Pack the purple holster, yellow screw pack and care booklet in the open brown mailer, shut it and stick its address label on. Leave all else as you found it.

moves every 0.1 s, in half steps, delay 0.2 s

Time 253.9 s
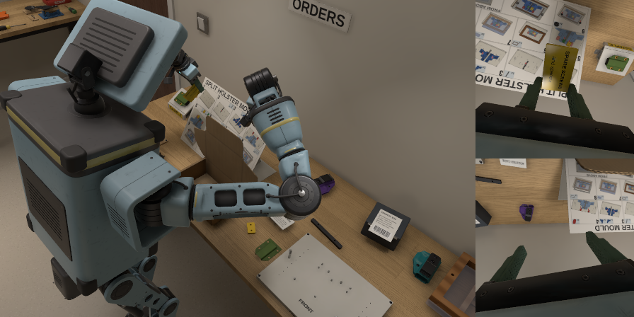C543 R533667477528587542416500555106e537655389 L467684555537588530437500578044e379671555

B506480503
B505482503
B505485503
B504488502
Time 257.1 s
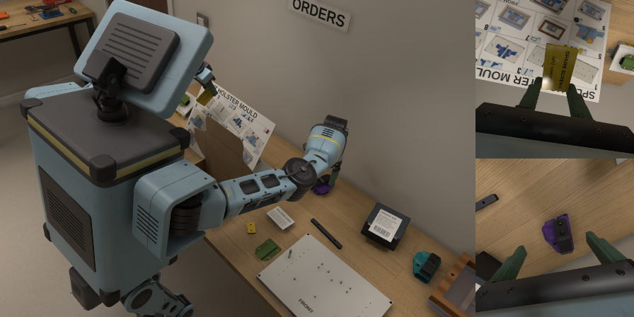C543 R584733487500600500460500592106e542674422 L479684549536588530435500576044e392671547

hold
R500512502
R503528504500498500500
R505548503
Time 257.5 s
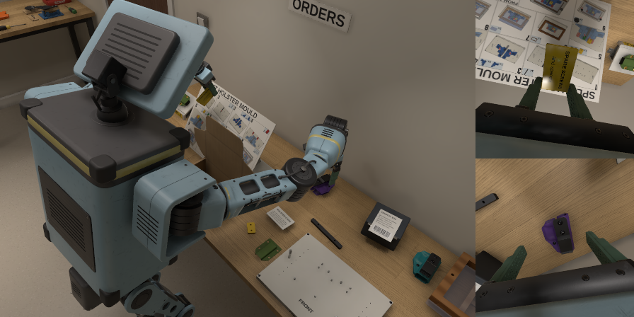C543 R584734487500600500460500592106e542674422 L479684549536588530435500576044e392671547

R505562503
R505564503
R503554504
R500542502
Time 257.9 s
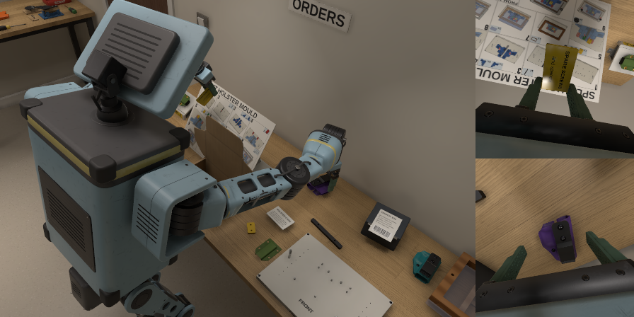C543 R585745487500600500459500591106e539677426 L479684549536588530435500576044e392671547

R500534500
R500520498e476496532
R500506500500498500500
R502500500
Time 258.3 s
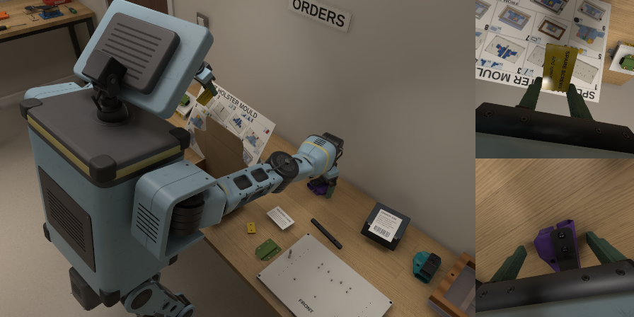C543 R585754487500600500459500591106e532679434 L479684549536588530435500576044e392671547

R500502500500500500463
hold
R500500500
hold
